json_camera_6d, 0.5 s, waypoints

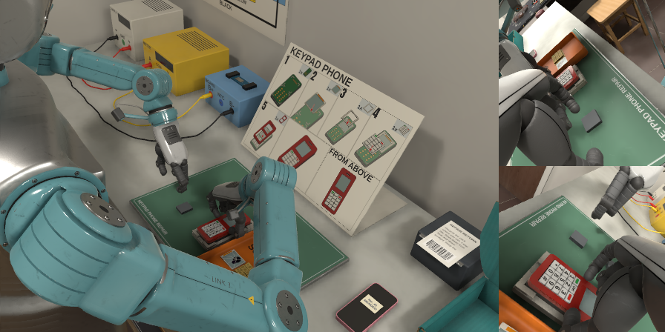R -53 129 1062, -11 80 58, -59 -53 61, 27, tips 17 18 108, 17 75 108, 6 45 63. L -176 37 1114, -9 78 62, -61 -54 59, 34, tips 16 -13 111, 15 -82 113, 6 -43 74. Base. Camera 789, 4 -79 -62
{"right": {"position": [-0.053, 0.129, 1.062], "rotation": [-0.799, 0.276, -0.535, -0.591, -0.526, 0.612], "gripper": 0.027, "thumb": [0.017, 0.018, 0.108], "index": [0.017, 0.075, 0.108], "middle": [0.006, 0.045, 0.063]}, "left": {"position": [-0.176, 0.037, 1.114], "rotation": [-0.790, 0.319, -0.524, -0.606, -0.536, 0.588], "gripper": 0.034, "thumb": [0.016, -0.013, 0.111], "index": [0.015, -0.082, 0.113], "middle": [0.006, -0.043, 0.074]}, "base": [0.000, 0.000, 0.000]}

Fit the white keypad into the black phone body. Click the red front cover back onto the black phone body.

{"right": {"position": [-0.053, 0.126, 1.060], "rotation": [-0.799, 0.276, -0.534, -0.591, -0.525, 0.613], "gripper": 0.039, "thumb": [0.016, 0.009, 0.117], "index": [0.016, 0.087, 0.118], "middle": [0.006, 0.044, 0.067]}, "left": {"position": [-0.191, -0.003, 1.094], "rotation": [-0.790, 0.319, -0.524, -0.606, -0.536, 0.588], "gripper": 0.047, "thumb": [0.015, -0.004, 0.123], "index": [0.015, -0.089, 0.124], "middle": [0.006, -0.043, 0.074]}, "base": [0.000, 0.000, 0.000]}
